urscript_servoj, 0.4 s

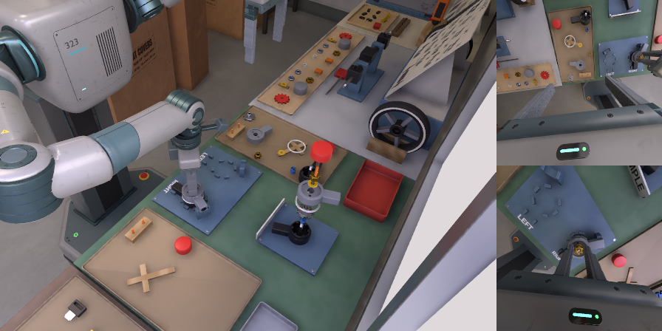R joints 98 26 -102 118 -88 79 -134, 499 -69 876, 0 0 -100, 70 -71 0, 28. L joints 128 48 -100 112 119 -98 63, 498 257 1134, 0 0 -100, 0 -100 0, 128. Torso joints 636. Base. Camera 941 -518 1642, -35 58 -74, 83 55 4
servoj([1.7055, 0.4607, -1.7788, 2.0558, -1.5332, 1.3831, -2.3425]) # right
rq_move(200) # right
servoj([2.2263, 0.8458, -1.7522, 1.9512, 2.0851, -1.7035, 1.1017]) # left
rq_move(0) # left
set_torso([0.636])
set_base([0.000, 0.000, 0.0000])

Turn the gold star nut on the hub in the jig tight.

servoj([1.7061, 0.4582, -1.7784, 2.0574, -1.5312, 1.3840, -2.3050]) # right
rq_move(229) # right
set_base([0.000, 0.000, 0.0002])
